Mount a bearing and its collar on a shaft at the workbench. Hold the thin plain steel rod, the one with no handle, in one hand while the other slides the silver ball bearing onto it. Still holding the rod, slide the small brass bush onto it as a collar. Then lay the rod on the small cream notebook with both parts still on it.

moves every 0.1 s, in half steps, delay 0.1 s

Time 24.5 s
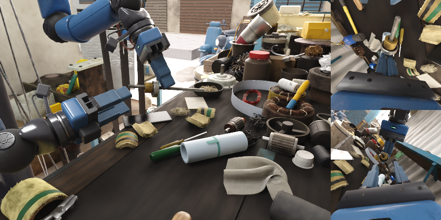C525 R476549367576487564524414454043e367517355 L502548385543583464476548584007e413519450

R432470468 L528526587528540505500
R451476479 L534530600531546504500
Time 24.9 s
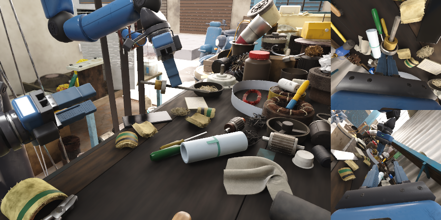C525 R461544360576487564524414454043e354519360 L508553402531590470500531595007e417518449

L538528598531546494500
L535528594530546491500
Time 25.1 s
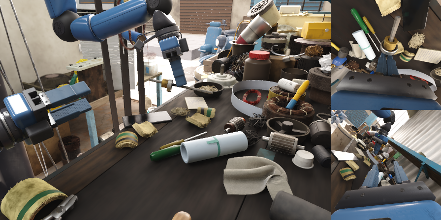C525 R460543359576487564524414454043e353519360 L512557413527593475518520596007e421518449

L535526591529544489500
L536524590526542486500
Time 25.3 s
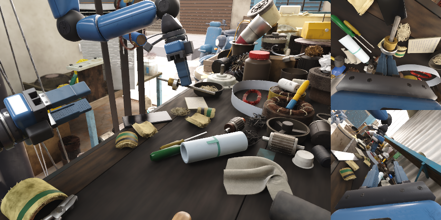C525 R460543359576487564524414454043e353519360 L516560424526595480536509593007e423517450

L537522588523542484500
L536524582521542483500
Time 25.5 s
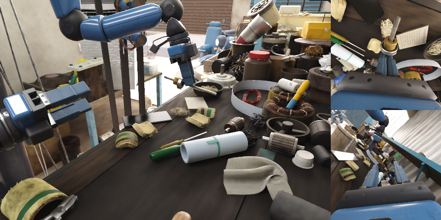C525 R460543359576486564524414454043e353519360 L520563433528595485551499586007e425517451

L535526577521540483500
L530530566518534481500
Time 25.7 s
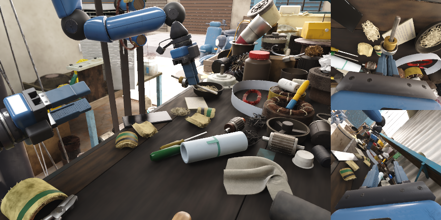C525 R460543359576486564524414454043e353519360 L524566443532594487564489576007e426517453

L523534552514530483500
L513528528511520488500
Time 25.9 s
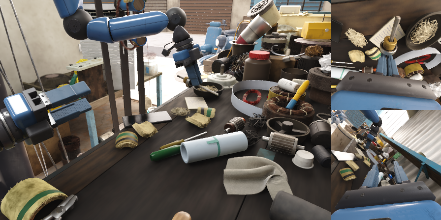C525 R460543359576486564524414454043e353519360 L528569450536592489572479566007e427517454

L504518508506512492500
L498510499
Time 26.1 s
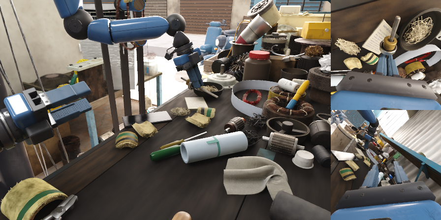C525 R460543359576486564524414454043e353519360 L530573454540591489577474559007e427517454

hold
hold
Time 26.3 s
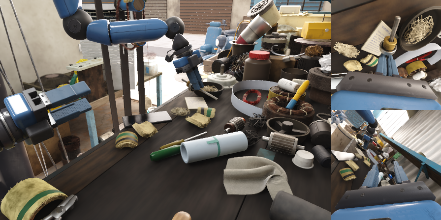C525 R460543359576486564524414454043e353519360 L530574454541590489578472556007e426517454

hold
L500504500
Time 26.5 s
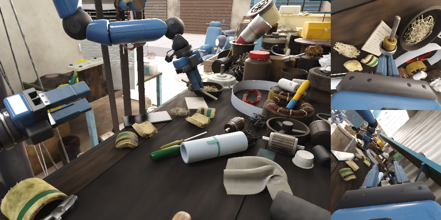C525 R460543359576486564523414454043e353519360 L530574454541590489578472556007e426517454

L498512499503500499500
L498522499
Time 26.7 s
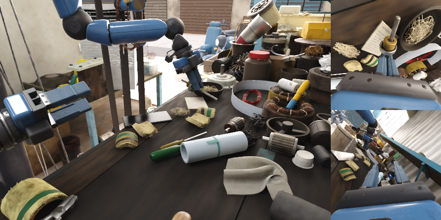C525 R460543359576486564524414454043e353519360 L530575454541590489578472556007e426517454

L497528501
L497528501500498500500
